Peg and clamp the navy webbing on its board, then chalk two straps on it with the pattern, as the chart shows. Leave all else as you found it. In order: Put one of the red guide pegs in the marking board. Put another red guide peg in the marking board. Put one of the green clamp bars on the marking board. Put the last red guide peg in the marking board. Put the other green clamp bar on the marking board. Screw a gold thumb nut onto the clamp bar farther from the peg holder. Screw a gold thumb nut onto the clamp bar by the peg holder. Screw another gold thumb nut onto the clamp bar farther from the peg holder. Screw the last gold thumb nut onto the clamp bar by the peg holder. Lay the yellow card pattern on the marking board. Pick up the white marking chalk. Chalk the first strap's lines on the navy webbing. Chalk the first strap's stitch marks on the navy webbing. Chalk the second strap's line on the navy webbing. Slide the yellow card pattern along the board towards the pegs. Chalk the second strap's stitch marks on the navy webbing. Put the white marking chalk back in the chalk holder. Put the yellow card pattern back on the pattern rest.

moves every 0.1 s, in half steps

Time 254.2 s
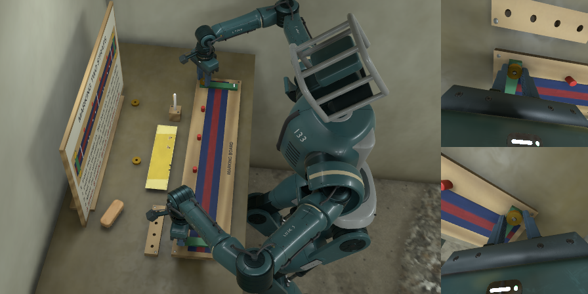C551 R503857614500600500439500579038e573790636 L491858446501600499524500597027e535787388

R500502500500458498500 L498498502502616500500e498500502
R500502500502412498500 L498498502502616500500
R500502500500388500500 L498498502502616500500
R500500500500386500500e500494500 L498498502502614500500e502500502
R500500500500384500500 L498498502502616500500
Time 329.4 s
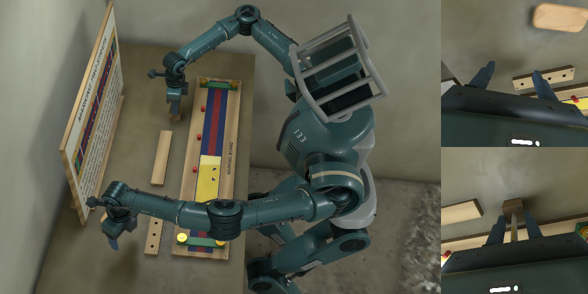C551 R478854576501600501508499600037e537786618 L448850442501600499554500584076e516779417

hold
hold
R500500500500500500463
hold
hold
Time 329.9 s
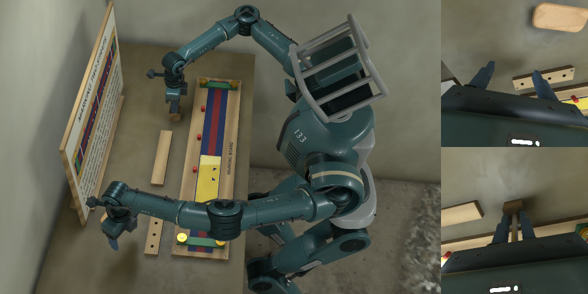C551 R477854576501600501508499600022e537786618 L448850441501600499554500584076e517779417

hold
hold
hold
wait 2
R500490500
R500478500
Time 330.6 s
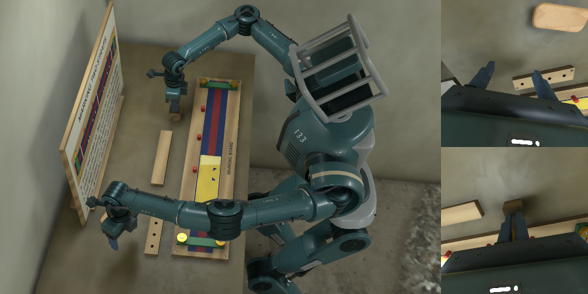C551 R477853576501600501508499600008e537786618 L448850442501600499554500584076e516779417

R500458500
R503448495
R511448482
R521462464
R531480441e493486491
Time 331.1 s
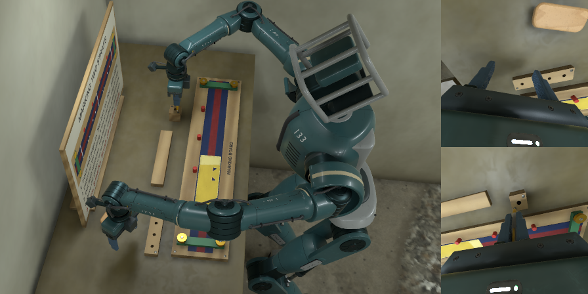C551 R479842572501600501508499600008e538782618 L448850442501600499554500584076e516779417

R545498422e485486484
R551510409
R553512407
R554514405
R554514405
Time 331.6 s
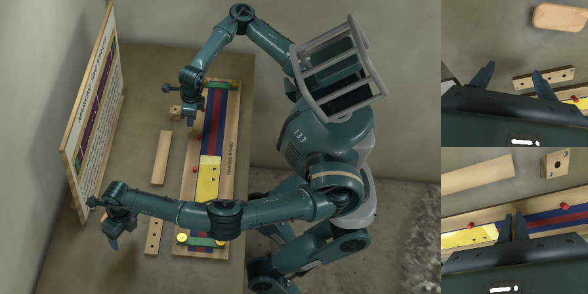C551 R493844547501600502508498600008e531780612 L448850442501600499554500584076e517779417

R551512409
R546512418e464492451
R535508438
R524506458
R511502480
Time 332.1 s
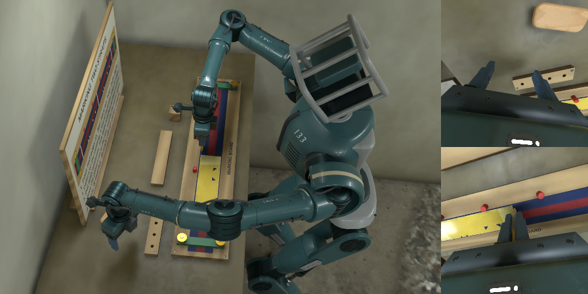C551 R502846531500600501508499600008e523779601 L448850441501600499554500584076e517779417

hold
R502500500
hold
R498502500
R492510501
R488518502
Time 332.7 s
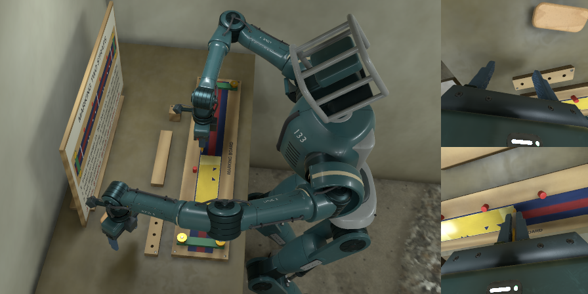C551 R502847530501600501508499600008e523780600 L448850442501600499554500584076e517779417

R492522501
R496518501
hold
hold
hold
R516502500
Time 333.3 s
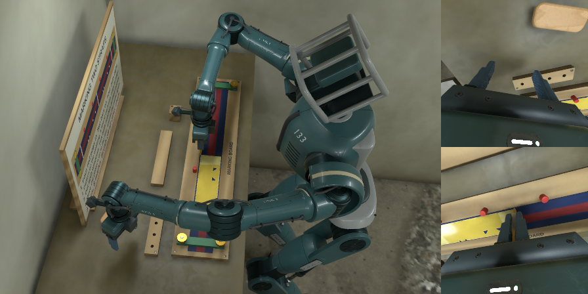C551 R501850531500600501508499600008e522781600 L448850441501600499554500584076e517779417

R532504499
R540504498
R542502498
R540504498
R540504498
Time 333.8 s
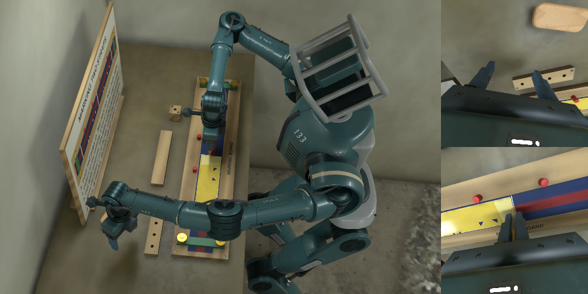C551 R510850530500600501508499600008e523781601 L448850441501600499554500584076e517779417

R542502498
R542502498
R542504498e500496500
R538502496e500492498
R523494494
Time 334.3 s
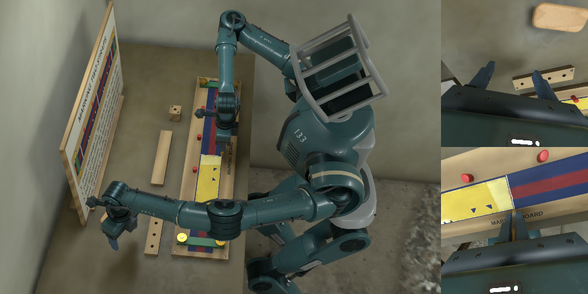C551 R520850529500600501508499600008e523780601 L448850441501600499554500584076e516779417

R506488485
R488480461
R478482437
R469488414
R465496400
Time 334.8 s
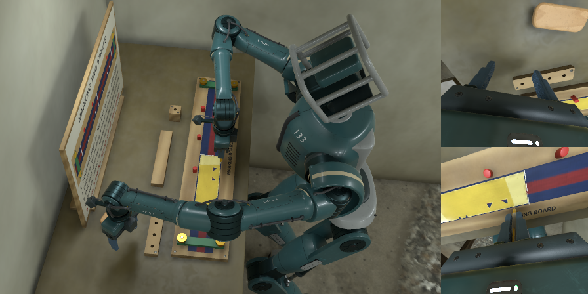C551 R518847519501600501508499600008e518778590 L448850442501600499554500584076e517779417

R463498392e466498396
R463500392
R461500391
R461500393
R461498391
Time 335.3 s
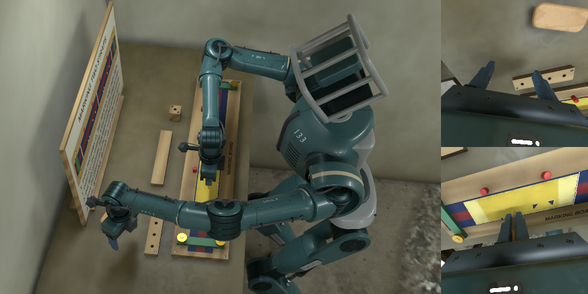C551 R507847489501600502508498600008e511780562 L448850442501600499554500584076e517779417

R461500393
R464500398
R465500404
R473500427
R481500452
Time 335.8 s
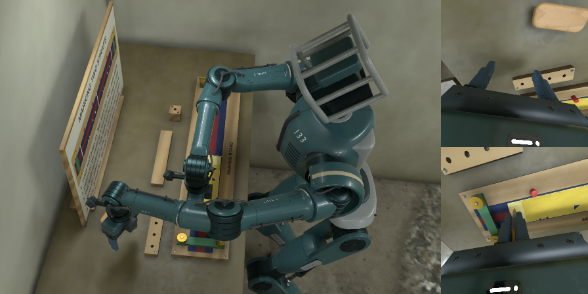C551 R498846464501600502508498600008e514784536 L448850441501600499554500584076e517779417

R490500477
hold
hold
hold
hold
R492510501
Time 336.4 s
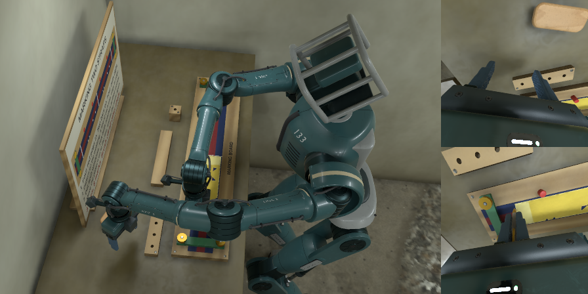C551 R497846461500600501508499600008e515784533 L448850442501600499554500584076e517779417

R486518502
R490522500
R496518499
hold
R502504500
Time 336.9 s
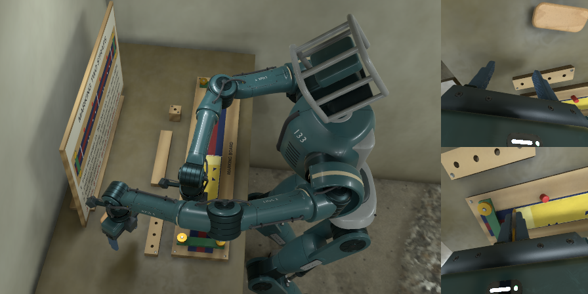C551 R495850462500600501508499600008e515786532 L448850441501600499554500584076e517779417

R516504500
R530502499
R540502498
R540504498
R540504498
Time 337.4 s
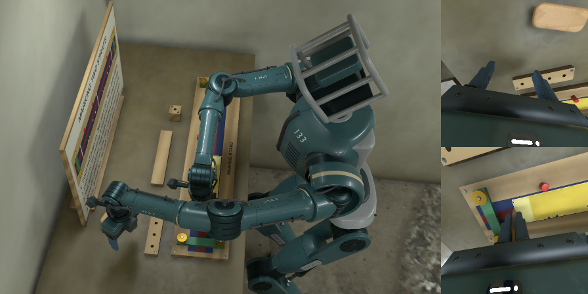C551 R502850461499600501508499600008e515785533 L448850442501600499554500584076e517779417

R540504498
R542502498
R542502498
R542502498
R538502498
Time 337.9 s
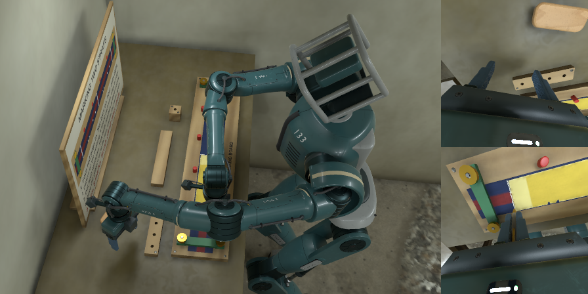C551 R511850460499600501508499600008e515784534 L448850442501600499554500584076e517779417

R525496502
R510488511
R499480533
R495482557e486478557
R492488580e484476581
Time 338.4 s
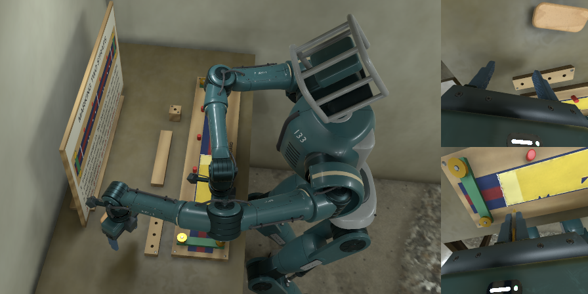C551 R515847466500600501508499600008e513781540 L448850441501600499554500584076e517779417

R492494596
R492498604
R492500604
R492500604
R494500604
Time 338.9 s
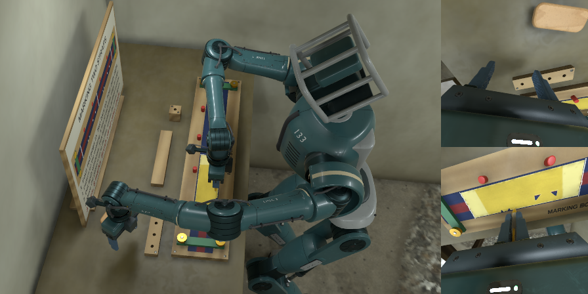C551 R513847490500600500508500600008e511779566 L448850442501600499554500584076e517779417

R493500600
R493500590
R494500568
R496500543
R499500520
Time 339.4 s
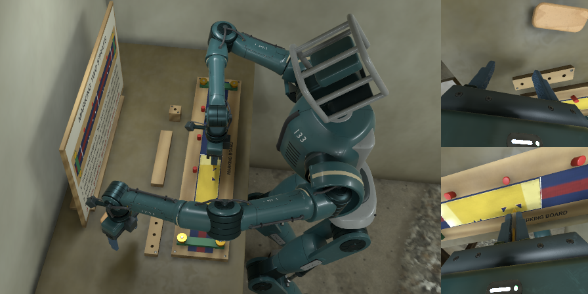C551 R512847513500600501508499600008e516779586 L448850442501600499554500584076e517779417

R499500506
hold
hold
R503508506
R505516509e503500508
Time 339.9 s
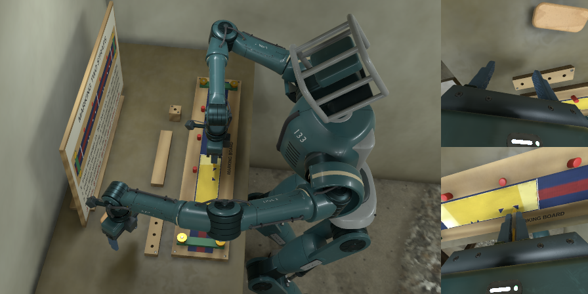C551 R512848514500600501508499600008e516779587 L448850441501600499554500584076e517779417

R505522507
R502518502
R500510502
R501504504
R499504504
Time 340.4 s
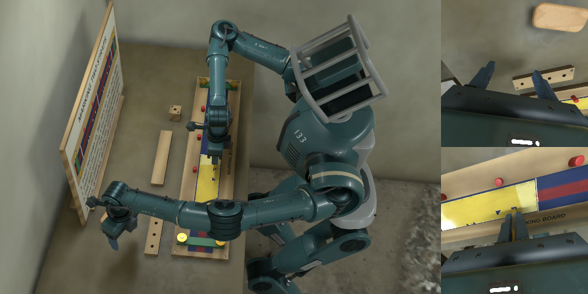C551 R513850515500600501508499600008e516780588 L448850442501600499554500584076e517779417

R496502501500500500500
R498502498
R501502496
R504496497
R501490496
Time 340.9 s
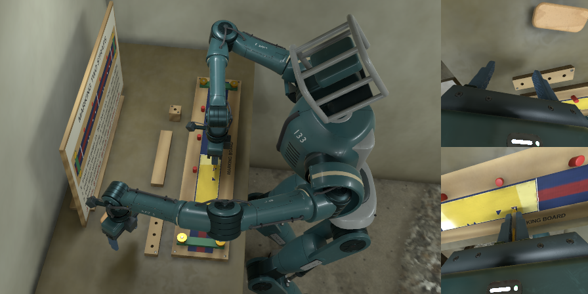C551 R513850515500600501508499600008e516780587 L448850441501600499554500584076e517779417

R499488480
R496490460
R496498450
R497504452
R499510470
